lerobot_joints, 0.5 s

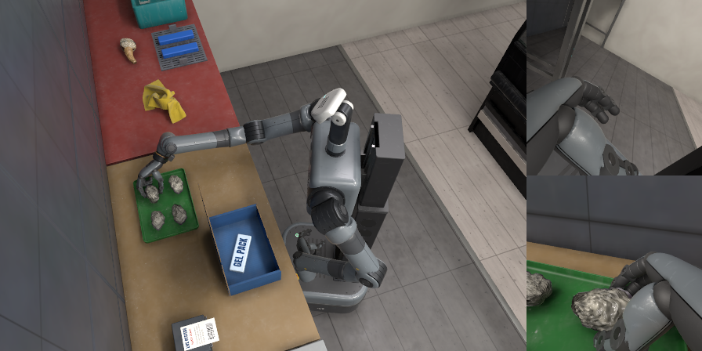R joints 63 8 -17 42 63 -55 2, 761 35 844, -14 57 -81, 92 38 10, 43, tips 17 13 124, 26 76 125, 6 70 125, -13 40 67. L joints -41 24 -28 104 82 -58 -37, 67 27 534, -60 -66 -46, -77 63 10, 65, tips 17 -6 124, 27 -87 125, 6 -87 124, -13 -40 67. Torso joints 552. Base. Camera 178 909 2343, 7 -55 -83, -99 -10 -2
{"right_j1.pos": 63.1, "right_j2.pos": 8.1, "right_j3.pos": -17.3, "right_j4.pos": 42.0, "right_j5.pos": 62.5, "right_j6.pos": -55.3, "right_j7.pos": 1.6, "right_grip.pos": 45, "right_thumb_x.pos": 16.9, "right_thumb_y.pos": 13.4, "right_thumb_z.pos": 123.5, "right_index_x.pos": 26.2, "right_index_y.pos": 75.7, "right_index_z.pos": 124.9, "right_middle_x.pos": 5.6, "right_middle_y.pos": 70.5, "right_middle_z.pos": 124.9, "right_ring_x.pos": -13.1, "right_ring_y.pos": 40.3, "right_ring_z.pos": 66.8, "left_j1.pos": -41.3, "left_j2.pos": 24.1, "left_j3.pos": -28.5, "left_j4.pos": 103.8, "left_j5.pos": 81.5, "left_j6.pos": -57.7, "left_j7.pos": -37.5, "left_grip.pos": 68, "left_thumb_x.pos": 17.0, "left_thumb_y.pos": -5.6, "left_thumb_z.pos": 123.6, "left_index_x.pos": 27.3, "left_index_y.pos": -87.4, "left_index_z.pos": 124.6, "left_middle_x.pos": 5.6, "left_middle_y.pos": -87.5, "left_middle_z.pos": 124.5, "left_ring_x.pos": -13.1, "left_ring_y.pos": -40.0, "left_ring_z.pos": 66.7, "t1.pos": 551.8, "forward.pos": 0.0, "left.pos": 0.0, "turn_left.pos": 0.0}

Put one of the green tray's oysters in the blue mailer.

{"right_j1.pos": 63.3, "right_j2.pos": 8.0, "right_j3.pos": -17.3, "right_j4.pos": 41.5, "right_j5.pos": 62.7, "right_j6.pos": -55.3, "right_j7.pos": 1.4, "right_grip.pos": 24, "right_thumb_x.pos": 17.9, "right_thumb_y.pos": 37.6, "right_thumb_z.pos": 119.5, "right_index_x.pos": 25.0, "right_index_y.pos": 63.6, "right_index_z.pos": 122.8, "right_middle_x.pos": 5.6, "right_middle_y.pos": 60.0, "right_middle_z.pos": 121.7, "right_ring_x.pos": -13.1, "right_ring_y.pos": 40.3, "right_ring_z.pos": 62.6, "left_j1.pos": -41.2, "left_j2.pos": 24.1, "left_j3.pos": -28.5, "left_j4.pos": 103.9, "left_j5.pos": 81.5, "left_j6.pos": -57.7, "left_j7.pos": -37.4, "left_grip.pos": 68, "left_thumb_x.pos": 17.1, "left_thumb_y.pos": -5.7, "left_thumb_z.pos": 123.6, "left_index_x.pos": 27.6, "left_index_y.pos": -87.5, "left_index_z.pos": 124.6, "left_middle_x.pos": 5.6, "left_middle_y.pos": -86.8, "left_middle_z.pos": 124.7, "left_ring_x.pos": -13.2, "left_ring_y.pos": -40.1, "left_ring_z.pos": 66.3, "t1.pos": 551.6, "forward.pos": 0.0, "left.pos": 0.0, "turn_left.pos": 0.0}
